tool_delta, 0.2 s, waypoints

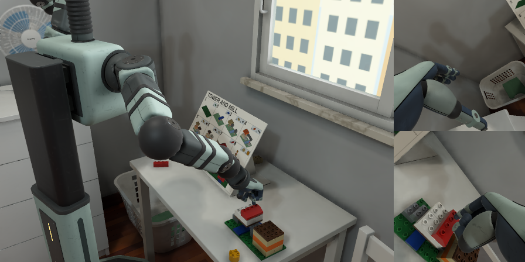R 151 679 892, 0 100 1, 84 -1 54, 0, tips 18 37 67, 12 59 108, 5 37 62, -8 34 56. L -477 324 1485, 0 100 0, -67 0 -74, 81, tips 13 10 103, 18 -89 104, 3 -90 105, -11 -90 102. Base. Camera 792, -1 43 90, 100 1 0

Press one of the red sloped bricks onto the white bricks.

R501499499500500500500t500501500i502485498m500500500r500500500 L498501501500500500500 B500500500
